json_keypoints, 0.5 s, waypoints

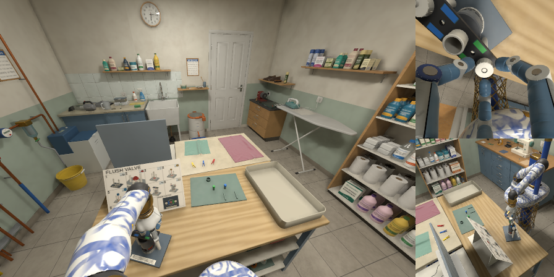R 381 274 983, 1 0 -100, -12 -99 0, 32, tips 0 -24 147, 20 12 147, -20 12 147. Base. Camera 27 128 1625, 83 -22 -51, -25 -97 0
{"arm": {"points": [379.7, 273.3, 1103.0, 383.8, 299.3, 983.1, 377.6, 248.1, 982.9], "thumb": [0.0, -23.9, 146.7], "index": [20.4, 12.3, 146.9], "middle": [-20.3, 12.0, 146.8]}, "base": [0.0, 0.0, 0.000]}

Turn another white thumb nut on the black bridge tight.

{"arm": {"points": [379.7, 273.1, 1097.9, 364.4, 285.7, 977.8, 397.8, 261.2, 978.1], "thumb": [0.0, -18.7, 146.6], "index": [16.3, 9.2, 146.7], "middle": [-15.5, 9.1, 146.8]}, "base": [0.0, 0.1, 0.000]}
